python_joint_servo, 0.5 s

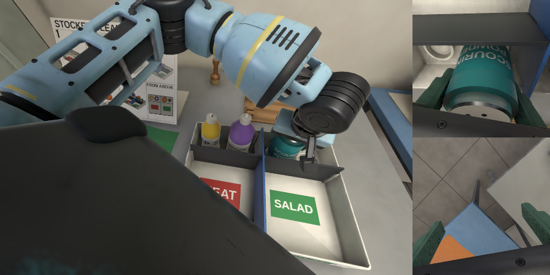R joints 19 116 24 108 -62 93 -153, 407 -433 1086, 0 0 -100, 0 100 0, 110. L joints 130 16 -105 104 78 -81 105, 514 38 912, 34 9 -94, -26 97 0, 73. Torso joints 386. Base. Head 40 54. Camera 178 47 1278, 44 38 -81, 65 -76 0
right.servo_j([0.324, 2.018, 0.412, 1.892, -1.084, 1.623, -2.675])
right.gripper.move(0.110)
left.servo_j([2.270, 0.280, -1.826, 1.815, 1.361, -1.410, 1.824])
left.gripper.move(0.073)
torso.move(0.386)
base.move(0.000, 0.000, 0.000)
head.move(0.701, 0.950)

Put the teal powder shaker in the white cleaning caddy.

right.servo_j([0.325, 2.018, 0.412, 1.893, -1.084, 1.624, -2.674])
left.servo_j([2.252, 0.280, -1.836, 1.817, 1.340, -1.401, 1.834])
left.gripper.move(0.063)
